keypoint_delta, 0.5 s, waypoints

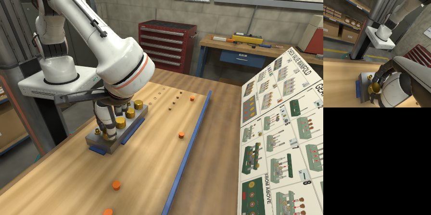R -148 372 387, -3 100 -1, -49 0 87, 30, tips 20 41 177, 33 92 177, 9 92 178, -14 61 79, -31 60 72. Base. Camera 454, 3 58 82, 100 -6 0

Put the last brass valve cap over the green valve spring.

R498501499492500492519500512t500497500i500503500m500503500r500500500l501500500 B500500500
